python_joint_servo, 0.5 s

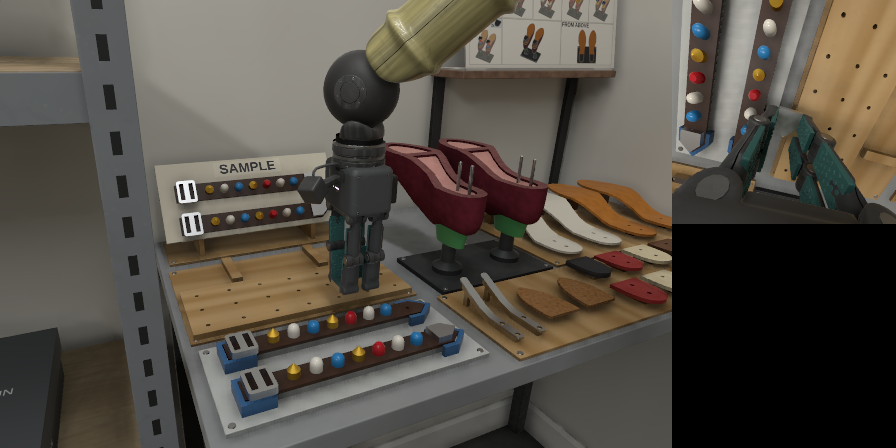R joints 129 11 30 95 -41 -48 135, 782 -63 50, 0 1 -100, 100 -3 0, 25. Torso joints 525. Camera 291 218 325, 83 -43 -35, -45 -89 2
arm.servo_j([2.255, 0.191, 0.522, 1.663, -0.715, -0.834, 2.348])
arm.gripper.move(0.025)
torso.move(0.525)

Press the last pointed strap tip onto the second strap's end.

arm.servo_j([2.323, 0.282, 0.443, 1.821, -0.772, -0.765, 2.346])
arm.gripper.move(0.000)
